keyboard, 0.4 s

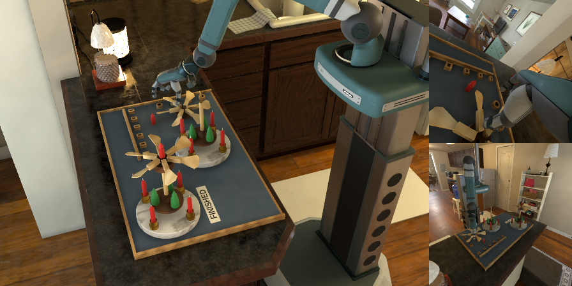R -186 1013 1446, -15 99 4, -94 -16 30, 49, tips 15 3 125, 15 90 125, 6 44 75. Base. Camera 2008, -1 65 76, 100 1 0

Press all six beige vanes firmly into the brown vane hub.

> a1 f3
